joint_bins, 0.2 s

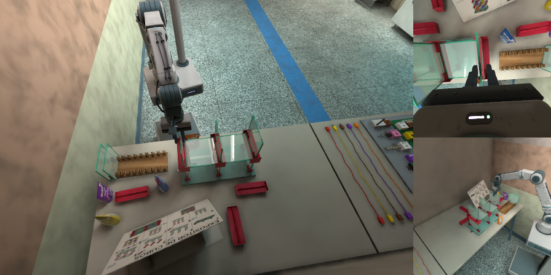R joints 2 27 -3 84 0 60 7, 640 -51 1158, 16 -4 -99, -21 -98 0, 20. Torso joints 594. Base. Camera 1059 -78 1825, -50 17 -85, 35 94 -1

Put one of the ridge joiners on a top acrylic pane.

128 125 128 118 128 141 128 45 128 128 128 128
